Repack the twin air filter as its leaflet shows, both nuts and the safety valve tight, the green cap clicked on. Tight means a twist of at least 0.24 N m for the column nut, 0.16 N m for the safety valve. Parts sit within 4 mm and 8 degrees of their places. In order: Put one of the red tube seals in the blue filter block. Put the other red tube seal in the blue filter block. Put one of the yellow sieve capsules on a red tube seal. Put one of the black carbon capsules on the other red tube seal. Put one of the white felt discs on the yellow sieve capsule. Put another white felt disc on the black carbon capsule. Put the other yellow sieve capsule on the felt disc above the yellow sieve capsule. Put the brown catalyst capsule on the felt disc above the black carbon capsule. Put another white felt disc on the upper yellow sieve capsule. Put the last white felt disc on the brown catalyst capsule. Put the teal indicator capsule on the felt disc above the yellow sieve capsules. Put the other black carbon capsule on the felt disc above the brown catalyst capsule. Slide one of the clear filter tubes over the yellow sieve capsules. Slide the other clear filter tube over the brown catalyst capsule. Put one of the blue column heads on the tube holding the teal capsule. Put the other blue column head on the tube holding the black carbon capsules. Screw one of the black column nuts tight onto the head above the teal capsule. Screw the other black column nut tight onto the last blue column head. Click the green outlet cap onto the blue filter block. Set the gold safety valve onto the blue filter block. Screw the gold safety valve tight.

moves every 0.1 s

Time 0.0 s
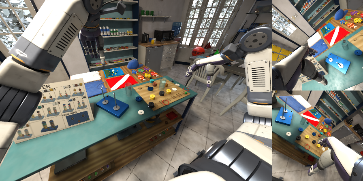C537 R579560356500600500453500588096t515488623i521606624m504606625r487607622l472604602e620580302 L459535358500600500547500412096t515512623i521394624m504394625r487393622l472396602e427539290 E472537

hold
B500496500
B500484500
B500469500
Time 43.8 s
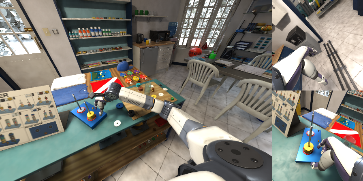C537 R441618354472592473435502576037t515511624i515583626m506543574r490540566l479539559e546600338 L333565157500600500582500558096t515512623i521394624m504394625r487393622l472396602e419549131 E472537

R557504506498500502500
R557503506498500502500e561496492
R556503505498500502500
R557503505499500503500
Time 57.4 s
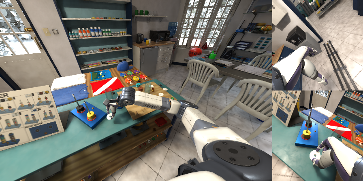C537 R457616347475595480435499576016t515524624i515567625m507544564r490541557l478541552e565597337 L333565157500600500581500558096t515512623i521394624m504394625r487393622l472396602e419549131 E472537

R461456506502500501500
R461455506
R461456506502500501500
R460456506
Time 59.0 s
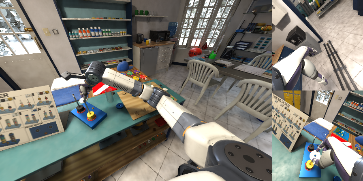C537 R424587352472594482435495576016t515524624i515567626m507544565r490542558l478541552e529581343 L333565157500600500581500558096t515512623i521394624m504394625r487393622l472396602e419550131 E472537

R502504503490500506500
R501505503492500505500
R500508501
R500513500498500501500
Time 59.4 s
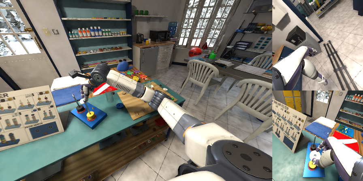C537 R424590353466590472436499576016t515524624i515567626m507544565r490542558l478541552e531585342 L333565157500600500581500558096t515512623i521394624m504394625r487393622l472396602e419550131 E472537

R500520500
R500529500
R500535500
R500540500
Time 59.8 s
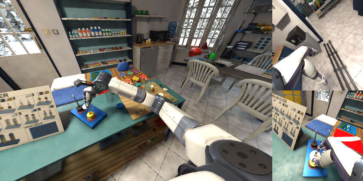C537 R424602353466589471435500576016t515524624i515567625m507544565r490542558l478541552e533591340 L333565157500600500581500558096t515512623i521394624m504394625r487393622l472396602e419550131 E472537

R500539500
R501535500
R501530500
R500521500e504507497
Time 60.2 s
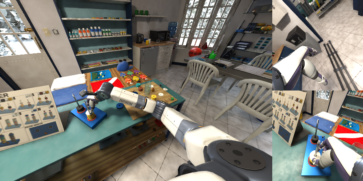C537 R425616353466589471435500576016t515524624i515567625m507544565r490542558l478541552e536599337 L333565157500600500581500558096t515512623i521394624m504394625r487393622l472396602e419550131 E472537

R499514500
R500507500
hold
hold
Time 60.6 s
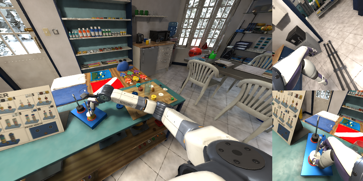C537 R425619353465589471435500576016t515524624i515567625m507544565r490542558l478541552e537600337 L333565157500600500581500558096t515512623i521394624m504394625r487393622l472396602e419550131 E472537

hold
Rt500504499i501497499m500500501r500500501l501499501
Rt500498500i500504500m500500502r501498503
Rt500491500i500511500m500499507r500500504l501498505
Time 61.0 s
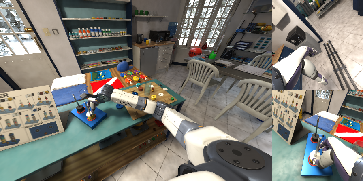C537 R425619353465589471435500576018t515524624i515569625m507544567r490541560l479540554e537600337 L333565157500600500581500558096t515512623i521394624m504394625r487393622l472396602e419550131 E472537

Rt500488500i500513500m500500505r500499506l500499505
Rt500491500m499500506
Rr500499503l500500502
Rl500500502
Ri500501500m500500501
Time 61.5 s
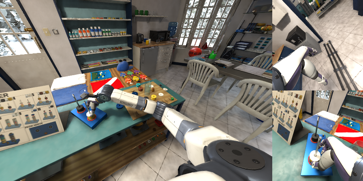C537 R425619353465589471435500576034t515513624i515580625m506544574r490540565l478539559e537600337 L333565157500600500581500558096t515512623i521394624m504394625r487393622l472396602e419550131 E472537

R502496501r500500501
R506488503
R517484508
R531488514501501499500
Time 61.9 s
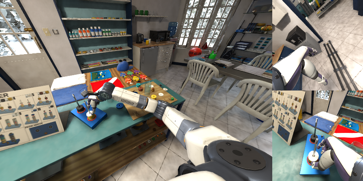C537 R428615354465589471435500576035t515513624i515581625m506544574r490540566l478539560e539598338 L333565157500600500581500558096t515512623i521394624m504394625r487393622l472396602e419550131 E472537

R543493520
R549495522501501499500
R551496523500501498500
R550496523
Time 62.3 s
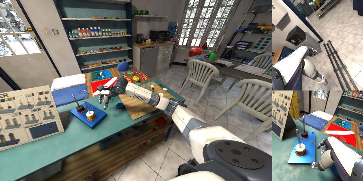C537 R446612363466590473437500578035t515513624i515581625m506544574r490540566l478539560e555596339 L333565157500600500582500558096t515512623i521394624m504394625r487393622l472396602e419550130 E472537

R550496524501501499500e543489498
R550496523501501499500
R550496524
R550496523500501499500
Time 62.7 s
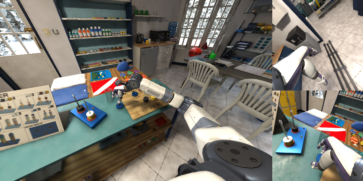C537 R467610372467591474438500578035t515513624i515581625m506544574r490540566l478539560e572592337 L333565157500600500581500558096t515512623i521394624m504394625r487393622l472396602e419550131 E472537

R550496524501501498500
R551496524
R551496524501501499500
R551496523500501499500
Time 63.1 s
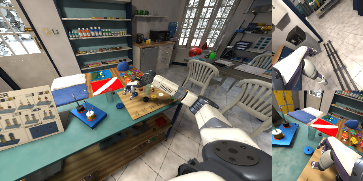C537 R488609382468592476439500579035t515513624i515581625m506544574r490540566l478539560e587588333 L333565157500600500582500558096t515512623i521394624m504394625r487393622l472396602e419549131 E472537

R550496523500501498500
R550496523501501498500
R551496524
R551496524501501499500
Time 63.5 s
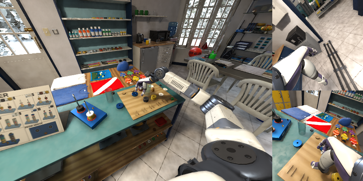C537 R506607391470593477440500580035t515513624i515581625m506544574r490540566l478539560e596583328 L333565157500600500581500558096t515512623i521394624m504394625r487393622l472396602e419549131 E472537

R551497523e517487491
R551498523501501499500
R550499524501501499500
R550504523501501498500
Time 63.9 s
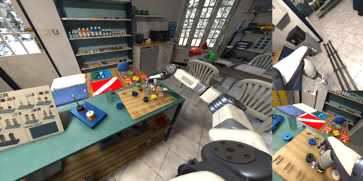C537 R530606402471593479441500581035t515513624i515581625m506544574r490540566l478539560e602579325 L333565157500600500581500558096t515512623i521394624m504394625r487393622l472396602e419550131 E472537

R550509523
R548516523501501498500
R544522521501502499500
R541529519
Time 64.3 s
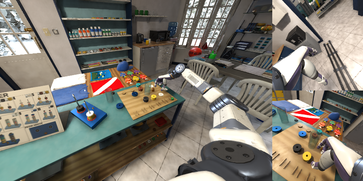C537 R547611410472594480442500581035t515513624i515581625m506544574r490540566l478539560e603579325 L333565157500600500581500558096t515512623i521394624m504394625r487393622l472396602e419549131 E472537

R533530515501501498500
R523526511501501498500
R513517506
R505508502
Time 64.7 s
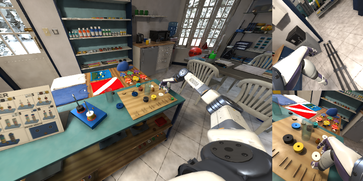C537 R560622416473594481443500582035t515513624i515581625m506544574r490540566l478539560e600582326 L333565157500600500581500558096t515512623i521394624m504394625r487393622l472396602e419549131 E472537

hold
R500500500
hold
R500501501
R499508505
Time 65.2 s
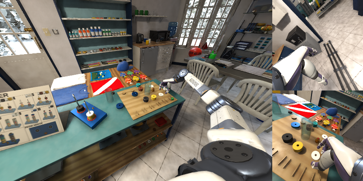C537 R560623416473595482443500582035t515513624i515581625m506544574r490540566l478539560e600582326 L333565157500600500581500558096t515512623i521394624m504394625r487393622l472396602e419549131 E472537

R497516509
R496521511
R497521511
R499518507
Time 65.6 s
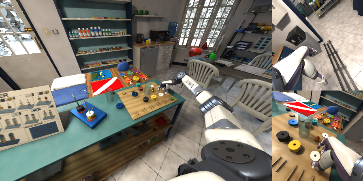C537 R559630420473594481443500582035t515513624i515581625m506544574r490540566l478539560e594585329 L333565157500600500581500558096t515512623i521394624m504394625r487393622l472396602e419549130 E472537

R500514504
hold
R500502501
R500500500
hold
